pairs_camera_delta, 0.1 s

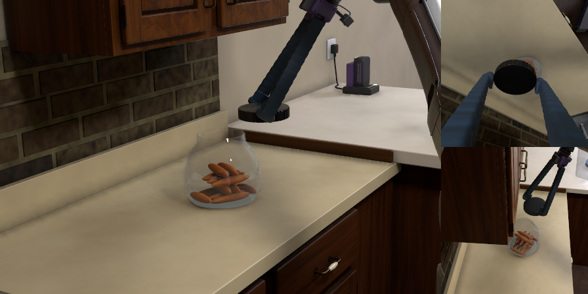R 108 -103 1887, -51 85 17, 9 25 -97, 132. Camera 1507, -3 -97 -25

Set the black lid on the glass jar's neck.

position x=-46 y=+1 z=-28 rotation rx=-0.4 ry=-4.5 rz=-0.5 grip=-9
